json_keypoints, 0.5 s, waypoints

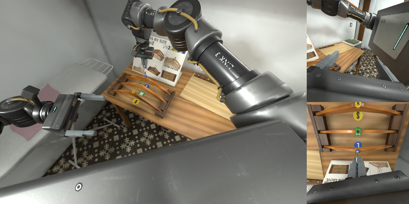R 663 -84 215, 0 0 -100, 45 89 0, 3. L 299 131 347, -20 -97 -12, -98 21 -6, 110. Base. Camera 118 -15 646, 52 -12 -84, -22 -97 0
{"right": {"points": [662.8, -84.0, 335.1, 657.5, -94.6, 215.1, 667.7, -74.1, 215.1]}, "left": {"points": [323.7, 247.5, 361.6, 235.8, 144.8, 342.9, 362.5, 117.1, 350.8]}, "base": [0.0, 0.0, 0.000]}

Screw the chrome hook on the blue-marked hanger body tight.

{"right": {"points": [663.0, -84.2, 335.6, 683.0, -120.8, 215.8, 643.4, -48.5, 215.4]}, "left": {"points": [323.3, 247.3, 361.7, 235.5, 144.5, 343.2, 362.3, 117.0, 350.9]}, "base": [0.0, -0.1, 0.001]}
